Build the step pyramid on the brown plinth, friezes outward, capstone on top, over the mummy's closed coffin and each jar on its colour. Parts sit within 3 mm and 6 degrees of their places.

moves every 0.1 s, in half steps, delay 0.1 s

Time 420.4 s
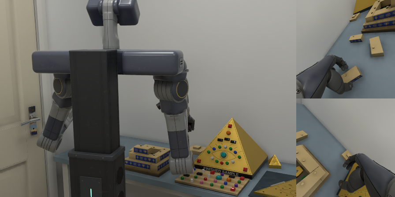C511 R540626654500600500531500595042t515518624i524575625m506575625r490541566l478539559e532626571 L431648702500600500411500454044t515483624i523423625m507423625r490460566l479461559e391616621

L501518497
L499510498
hold
hold
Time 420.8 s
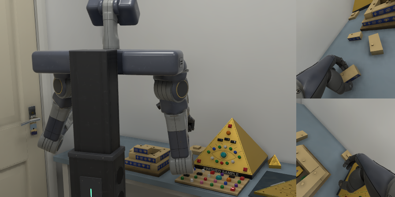C511 R540626654500600500531500595042t515518624i524575625m506575625r490541566l478539559e532626571 L432651702500600500411500454044t515483624i523423625m507423625r490460566l479461559e393617620

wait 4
Lt500496500i500504500m499505500
Lt500493500i500508500m499508500
Lt500492499i500504499m500504499r500500499l500500499
Lt500498500i500503500m500503500r499500500l500500501
Lt500497499i500503499m500503499l500500501
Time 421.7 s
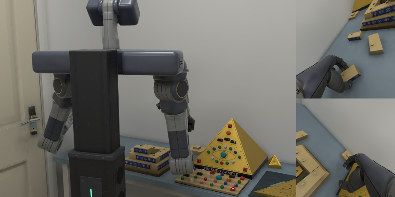C511 R540626654500600500531500595042t515518624i524575625m506575625r490541566l478539559e532626571 L431651702500600500411500454033t515477624i523429625m506429625r490460566l479461559e393617620

Lt501486497i499509499m500509498r500500498l500500499
Lt502474492i499513497m500513495r501500497l501500497
Lt503470490i499514496m499514494
Lt503470490i499515496m499515495r500500497l501499497
